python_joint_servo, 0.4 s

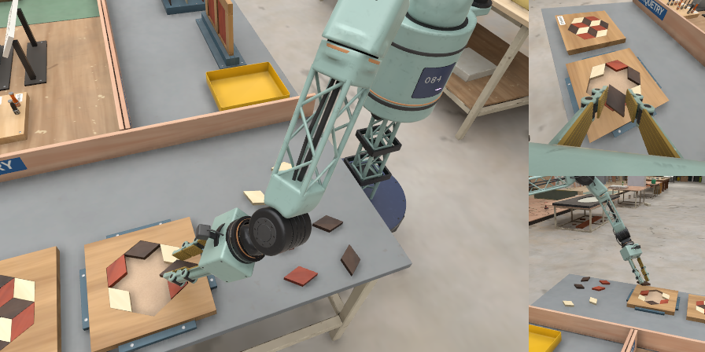R joints 53 72 78 105 -40 -48, 457 -911 119, -36 -56 -75, -85 52 1, 46. Torso joints 345. Base. Camera 892 -891 928, -60 25 -76, 34 94 5
arm.servo_j([0.922, 1.248, 1.370, 1.837, -0.703, -0.831])
arm.gripper.move(0.046)
torso.move(0.345)
base.move(0.000, 0.000, 0.000)

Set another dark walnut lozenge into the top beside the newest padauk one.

arm.servo_j([0.937, 1.324, 1.151, 1.934, -0.724, -1.009])
arm.gripper.move(0.036)
